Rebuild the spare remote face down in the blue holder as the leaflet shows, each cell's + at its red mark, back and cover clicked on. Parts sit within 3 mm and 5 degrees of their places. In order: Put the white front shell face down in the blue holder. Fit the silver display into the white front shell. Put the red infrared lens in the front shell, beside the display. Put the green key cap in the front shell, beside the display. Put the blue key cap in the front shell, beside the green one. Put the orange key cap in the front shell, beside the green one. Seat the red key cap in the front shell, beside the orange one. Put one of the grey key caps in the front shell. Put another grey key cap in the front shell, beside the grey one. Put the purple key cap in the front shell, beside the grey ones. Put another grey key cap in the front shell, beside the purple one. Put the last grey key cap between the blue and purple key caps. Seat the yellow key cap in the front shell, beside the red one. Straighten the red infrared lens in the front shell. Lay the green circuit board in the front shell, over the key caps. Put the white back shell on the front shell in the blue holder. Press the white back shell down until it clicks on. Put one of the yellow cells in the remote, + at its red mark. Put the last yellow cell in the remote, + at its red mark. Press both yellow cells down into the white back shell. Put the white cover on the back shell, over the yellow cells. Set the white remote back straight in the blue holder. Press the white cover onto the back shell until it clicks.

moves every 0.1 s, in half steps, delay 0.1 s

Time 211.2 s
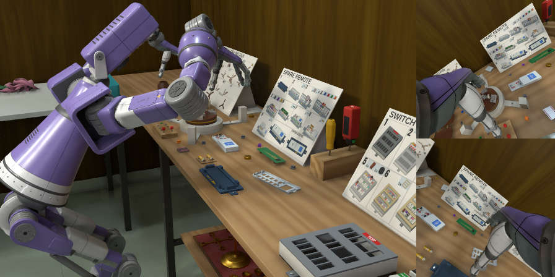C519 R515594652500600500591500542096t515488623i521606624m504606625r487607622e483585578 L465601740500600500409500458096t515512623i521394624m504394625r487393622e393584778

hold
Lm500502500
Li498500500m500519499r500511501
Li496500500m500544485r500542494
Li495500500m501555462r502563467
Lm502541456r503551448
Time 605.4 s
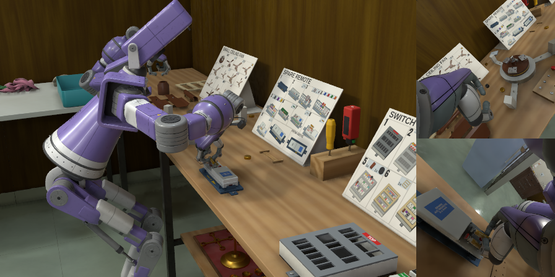C519 R499660648510595529407519468000t517535606i519555607m506545563r490543555e471613589 L442621815500600500400500499008t518470606i518436608m506457574r490459566e367624806

hold
hold
R499500499
hold
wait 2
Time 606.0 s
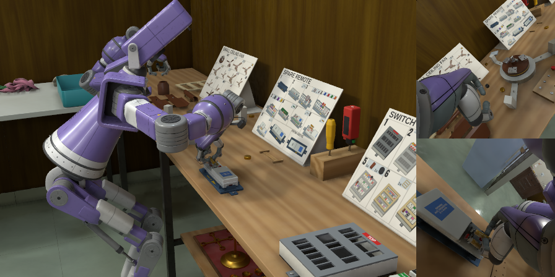C519 R499660647510595529407519468000t517535606i519555607m506545563r490543555e471613589 L443621815500600500400500499008t518470606i518436608m506457574r490459566e367624806

R501504501500504500500
R503506503500508500500
R504508502
R503510500
R500510500
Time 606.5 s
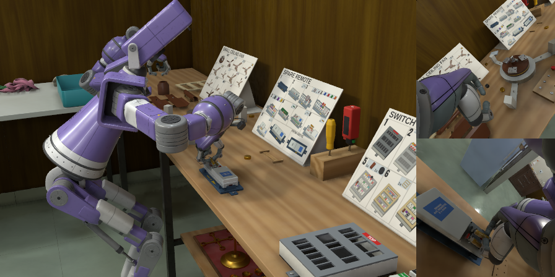C519 R499661648511595528406519472000t517535606i519555607m506545563r490543555e471614589 L442621815500600500400500499008t518470606i518436608m506457574r490459566e367624806

R500508500
R500506497497502500500
R502504496496502498500
R502502496496500498500
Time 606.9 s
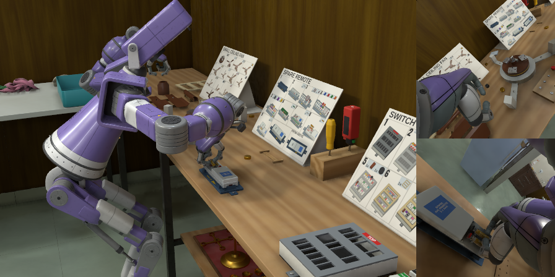C519 R499663647511596527406519472000t517535606i519555607m506545563r490543555e471614589 L442621815500600500400500499008t518470606i518436608m506457574r490459566e367624806

R502502496496500498500
hold
hold
Rt501504498i500497498
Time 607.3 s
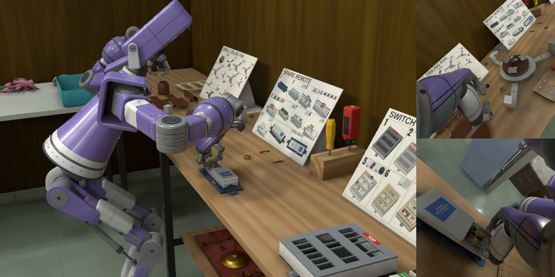C519 R499663647512596525406519472000t517535606i519555607m506545563r490543555e471614589 L442621816500600499400500499008t518470606i518436608m506457574r490459566e367624806

Rt500501499i500499499
Rt500499500i500501500
Rt500498500i500501500
Rt500497500i500502500
Rt500497501i500502500
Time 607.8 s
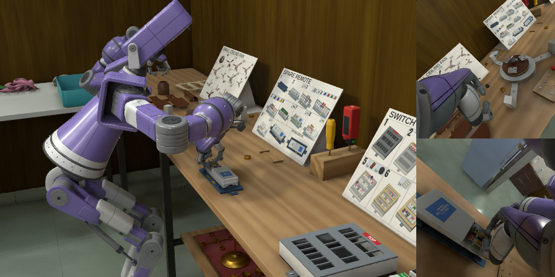C519 R499663647512596525406519472003t517533606i519557607m506545563r490543555e471614589 L443621815500600500400500499008t518470606i518436608m506457574r490459566e367624806

Rt500496501i500503500
hold
Rt500497500
hold
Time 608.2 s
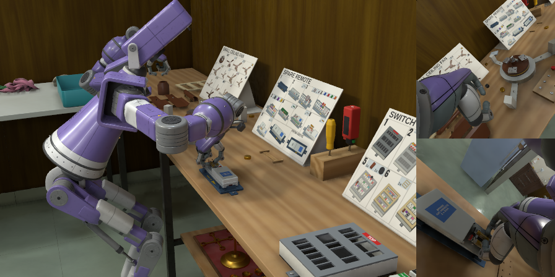C519 R499663647512596525406519472008t517530606i519559607m506545563r490543555e471614589 L442621815500600500400500499008t518470606i518436608m506457574r490459566e367624806

hold
hold
R500496500
R500492500499500501500
R500488503494500502500t501501500i500502500m500499503r500499502
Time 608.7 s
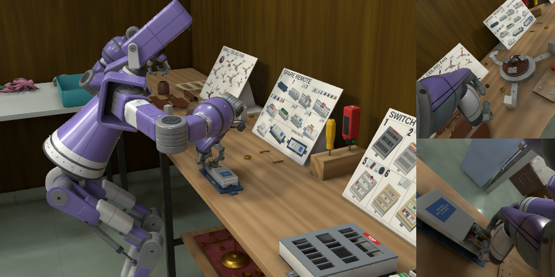C519 R499662647512596525406519472009t517529606i519560607m506545563r490543555e471614589 L443621815500600500400500499008t518470606i518436608m506457574r490459566e367624806

R498488504488500505500t501503500m500499506r500499505
R500488506481500509500i499502500r500499506e533492522
R501488507478500511500m500500506r500499505e541484528
R501490510477498513500m500500505r500499505e543484534
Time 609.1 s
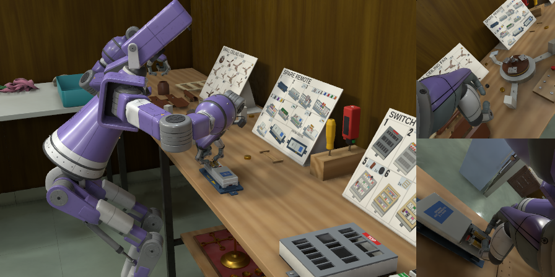C519 R499660647508598516405512470006t518532606i518562607m506544568r490542561e477612593 L442621815500600500400500499008t518470606i518436608m506457574r490459566e367624806

R499492508475498511500m500499504r500499504e542484535
R500494506483498507500m500500502e529482527
R501498504488500505500m500500502
R501498501494500502500
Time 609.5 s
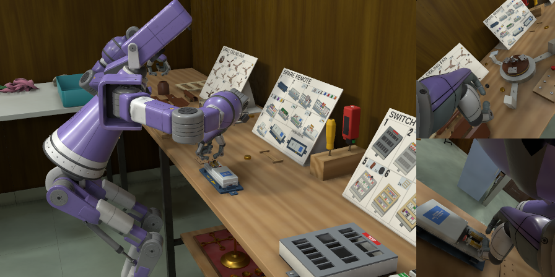C519 R499658648501600502405501468006t518532606i518562607m506543573r490541565e484609598 L443621815500600500400500499008t518470606i518436608m506457574r490459566e367624806

Rr500500501
hold
hold
Rt500505500i501496500
hold
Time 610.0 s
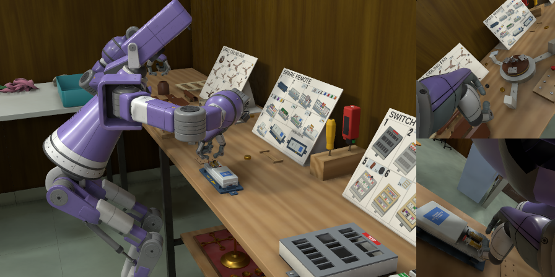C519 R499658648500600500405500468005t518533606i518561607m507544574r490541566e484610599 L442621815500600500400500499008t518470606i518436608m506457574r490459566e367624806

Ri501495500
Ri500495500
hold
Rt500501500i500495500
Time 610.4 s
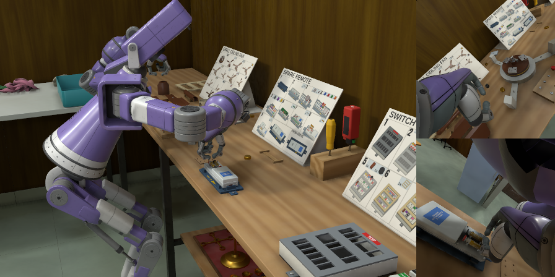C519 R499658648500600500405500468000t518537606i519555608m507544574r490541566e484610599 L443621815500600500400500499008t518470606i518436608m506457574r490459566e367624806

Rt500502500i501496500
hold
Rt500503500i500498500
Rt500504500
Rt500504500
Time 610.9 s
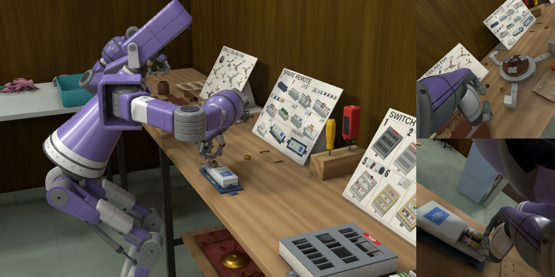C519 R499658648500600500405500468000t518539606i519552608m507544574r490541566e484610599 L443621815500600500400500499008t518470606i518436608m506457574r490459566e367624806

Rt500500499i500498499
R500504500t501502498i501496498m500500498r500500498e501494501
R500514500500502500500m500500497r500500497e501496501
R500520500t500502499m500500497e500498500
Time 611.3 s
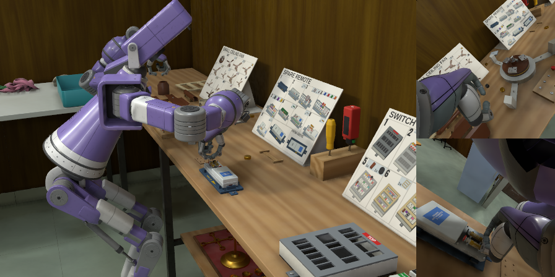C519 R499659648500600500405500468000t518540606i519551608m507544573r490541565e484609599 L442621815500600500400500499008t518470606i518436608m506457574r490459566e367624806

R499518499m500500497r500500497e500494500
R499512499m500500497e500494500
R501512499i500498499r500501498e500494500
R501512499t501510495i501491495e501492501
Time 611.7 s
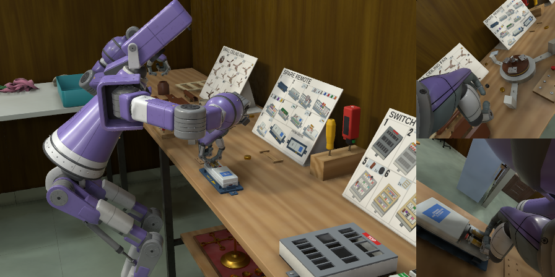C519 R499662648500600500405500469000t517539606i520550607m507544569r490541562e484608599 L442621815500600500400500499008t518470606i518436608m506457574r490459566e367624806

R501506499t503518489i503485489m500500499r500501498e501488501
R503498497t504522485i504481485m500500497r500501497e500488500
R504488496e497486497
R513484491m500500497r500501497e497482497
